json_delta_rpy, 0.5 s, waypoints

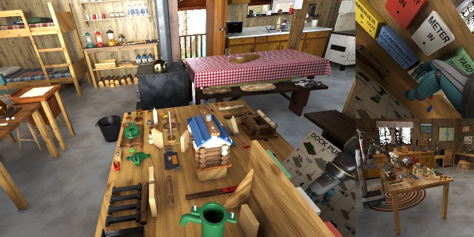R 482 -65 969, -10 0 -100, 99 1 -10, 38, tips 12 14 104, 18 64 106, 3 65 105. Base. Camera 937 296 1545, -7 -87 -49, -99 12 -6

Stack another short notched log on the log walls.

{"arm": {"position": {"x": 9.4, "y": 79.5, "z": -50.0}, "rotation": {"roll": -0.1, "pitch": 0.0, "yaw": 0.1}, "thumb": {"thumb_x": 0.1, "thumb_y": -0.2, "thumb_z": 0.0}, "index": {"index_x": 0.0, "index_y": -0.1, "index_z": 0.0}, "middle": {"middle_x": 0.0, "middle_y": 0.1, "middle_z": 0.0}}, "base": {"forward": 0.1, "left": 0.2, "turn_left": 0.0}}
